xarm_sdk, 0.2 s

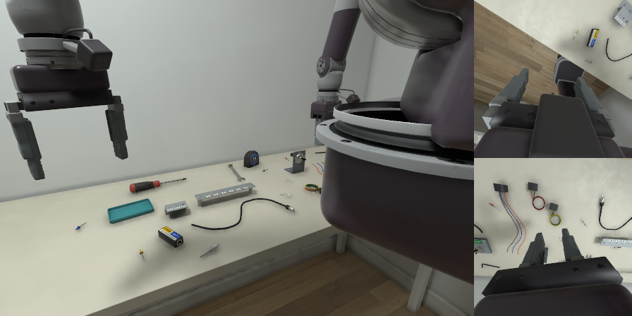R 357 -346 982, -1 0 -100, 11 99 0, 36. L 427 299 1073, 0 0 -100, 0 -100 0, 94. Base. Camera 46 375 1180, 66 -68 -33, -72 -69 -2
right.set_servo_cartesian([357.1, -346.1, 981.9, -179.8, -0.5, 173.9])
right.set_gripper_position(327)
left.set_servo_cartesian([427.4, 299.4, 1072.6, -179.9, 0.1, 0.0])
left.set_gripper_position(850)
base.move(0.0, 0.0, 0.0)

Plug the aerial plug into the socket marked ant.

right.set_servo_cartesian([359.1, -305.3, 947.1, -179.8, -0.5, 169.4])
left.set_servo_cartesian([427.1, 299.6, 1072.6, -180.0, 0.2, 0.0])
base.move(0.2, 0.0, 0.0)
